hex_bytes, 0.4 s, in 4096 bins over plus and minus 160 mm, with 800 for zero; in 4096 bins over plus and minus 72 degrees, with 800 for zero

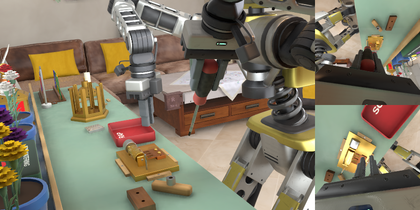R -51 292 905, 0 100 1, 44 -1 90, 13. L 76 147 653, -19 85 49, -98 -12 -17, 29. Base. Camera 388, -2 27 96, 100 9 0

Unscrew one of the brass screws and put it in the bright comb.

6AD6E49C480280496BE0D8167F47F17F87F47FDD42800800800
